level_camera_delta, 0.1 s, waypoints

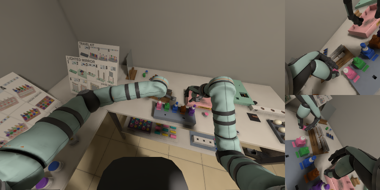R 269 435 346, 0 100 0, -17 0 99, 25, tips 12 20 105, 20 58 106, 6 58 106. L 104 461 375, -1 100 0, -29 -1 -96, 5, tips 12 -30 105, 20 -46 105, 5 -51 105. Base. Head 0 45. Camera 617, 0 76 65, 100 0 0

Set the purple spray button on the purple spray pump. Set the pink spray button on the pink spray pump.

R500501500500501500501t500500500i500500500m500500500 L515520502500501499495t500494498i500502499m500505498 B500500500 E502500
